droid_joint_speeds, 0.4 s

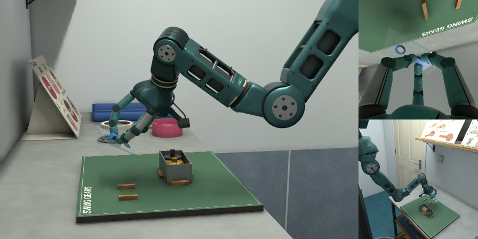R joints -26 24 101 -31 -110 -53, 574 183 133, 59 30 -75, 11 89 44, 11, tips 0 -13 152, 13 7 152, -11 7 152. Torso joints 676. Base. Camera 8 1067 373, 42 -89 -19, -90 -43 0

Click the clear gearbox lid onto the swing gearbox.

[0.06, -0.12, 0.21, -0.37, 0.05, -1.46, 1.00, 0.000, 0.000, 0.000, 0.000, 0.000, 0.000, 0.000, 0.000, 0.000, 0.000, 0.000, 0.000, 0.000]
